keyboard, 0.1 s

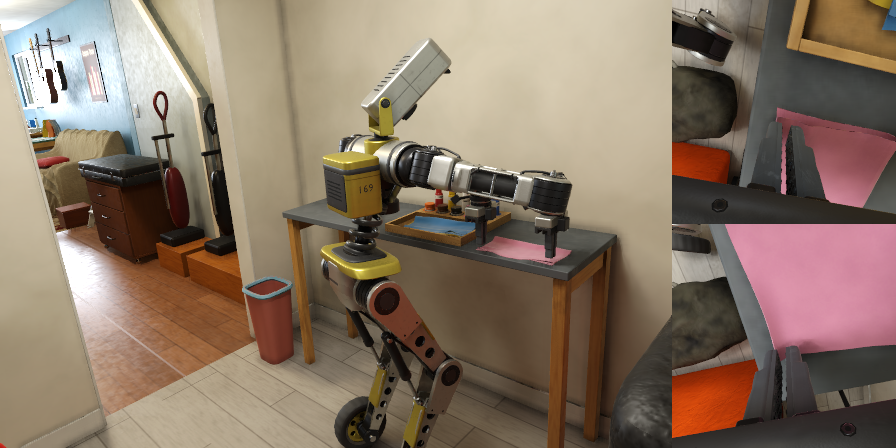R 575 564 1380, 0 100 0, 72 0 69, 6. L 419 565 1542, 0 100 0, 73 0 69, 6. Base. Camera 598, -3 29 96, 100 9 0

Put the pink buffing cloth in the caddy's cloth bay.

R> d8 r5 w11 z16 L> d10 r5 w8 z17
